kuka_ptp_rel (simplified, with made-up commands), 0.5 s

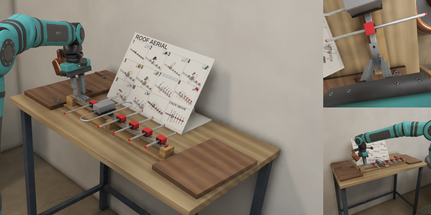R joints -69 9 96 -9 77 -56, 334 620 80, 13 -9 -99, -80 -60 -5, 21. Camera 337 -895 731, 19 89 -42, 98 -18 8

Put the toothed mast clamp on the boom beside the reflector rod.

PTP_REL {A1 0.30, A2 0.57, A3 0.31, A4 0.91, A5 -0.01, A6 -0.55}
GRIP(10.1)
